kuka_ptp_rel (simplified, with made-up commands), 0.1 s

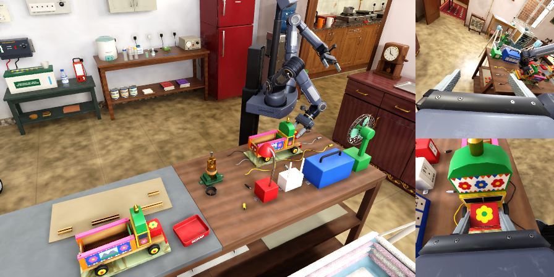R joints 47 38 29 118 100 -82 168, 272 -451 116, -43 -55 -72, -79 62 0, 58. L joints 29 -9 0 130 60 60 78, 369 192 357, 54 -74 -40, -68 -66 31, 110. Torso joints 548. Base. Camera 483 -1989 995, -40 75 -53, 89 46 0

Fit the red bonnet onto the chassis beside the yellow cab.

R: PTP_REL {A1 0.12, A2 0.06, A3 -0.12, A4 0.08, A5 -0.20, A6 0.16, A7 0.07}
R: GRIP(47.7)
